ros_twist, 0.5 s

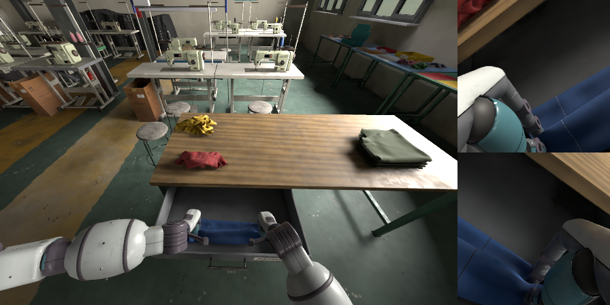R 426 -156 700, -10 0 -100, 99 -3 -10, 0, tips 20 47 153, 28 67 154, 7 67 154. L 438 156 699, -8 2 -100, -100 2 8, 0, tips 22 -42 153, 30 -63 155, 7 -62 154. Base. Head 0 45. Camera 184 0 1471, 71 0 -71, 0 -100 0

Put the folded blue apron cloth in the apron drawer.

right_twist: {linear: {x: 0.006, y: 0.000, z: -0.016}, angular: {x: 0.00, y: -0.14, z: 0.00}}
right_gripper: {position: 0.000}
right_thumb: {thumb_x: 0.000, thumb_y: 0.000, thumb_z: 0.000}
right_index: {index_x: 0.000, index_y: 0.000, index_z: 0.000}
right_middle: {middle_x: 0.000, middle_y: 0.000, middle_z: 0.000}
left_twist: {linear: {x: 0.005, y: 0.000, z: -0.015}, angular: {x: -0.02, y: -0.14, z: 0.00}}
left_gripper: {position: 0.000}
left_thumb: {thumb_x: 0.000, thumb_y: 0.000, thumb_z: 0.000}
left_index: {index_x: 0.000, index_y: 0.000, index_z: 0.000}
left_middle: {middle_x: 0.000, middle_y: 0.000, middle_z: 0.000}
cmd_vel: {linear: {x: 0.000, y: 0.000}, angular: {z: 0.000}}
head: {pan: 0.00, tilt: 0.00}
